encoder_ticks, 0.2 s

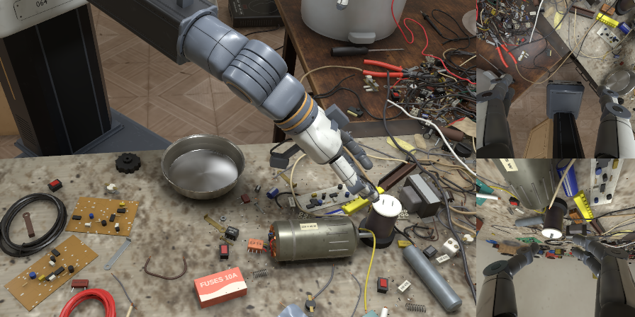R joints 2 81 218 34 -45 -151, 835 -107 118, 63 37 -69, -62 77 -16, 51, tips 0 -34 145, 12 34 146, -12 33 146. L joints -2 104 211 0 -104 92, 664 152 285, 0 0 -100, 0 -100 0, 126, tips 0 75 145, 12 -74 147, -12 -74 147. Torso joints 557. Camera 970 -624 617, -43 59 -69, 79 61 4
2075,2975,218,2432,1538,325,51,0,-34,145,12,34,146,-12,33,146,2029,3227,211,2048,868,3091,126,0,75,145,12,-74,147,-12,-74,147,557

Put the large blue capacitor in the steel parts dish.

2055,3014,223,2292,1447,347,37,0,-29,144,12,29,146,-12,29,146,2029,3228,211,2048,868,3091,126,0,75,145,12,-74,147,-12,-74,147,557
